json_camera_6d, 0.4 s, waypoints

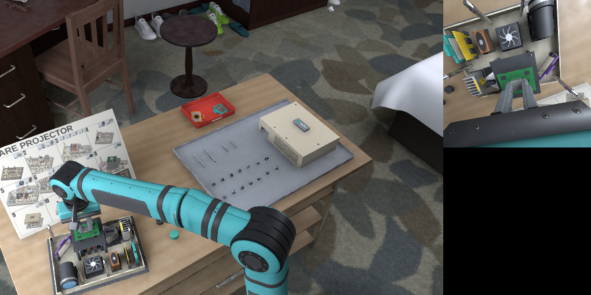R -416 243 1284, -5 70 71, -93 22 -29, 19. Camera 1216, 6 -70 -72
{"arm": {"position": [-0.416, 0.243, 1.284], "rotation": [0.356, 0.682, -0.638, -0.933, 0.220, -0.286], "gripper": 0.019}}

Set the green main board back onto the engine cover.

{"arm": {"position": [-0.416, 0.247, 1.288], "rotation": [0.356, 0.682, -0.639, -0.933, 0.220, -0.285], "gripper": 0.030}}
